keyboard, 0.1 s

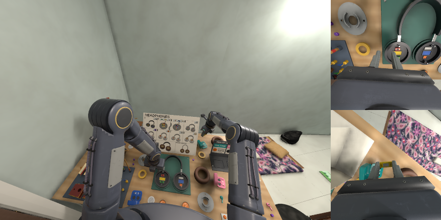R 323 734 587, -8 99 12, 83 0 55, 35. L -62 727 301, 1 100 2, 98 0 -21, 31. Base. Camera 808, 0 63 78, 100 0 0

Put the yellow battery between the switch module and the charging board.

R> d1 r19 s4 x4 L> a18 r2 w21 i1 q1 x7
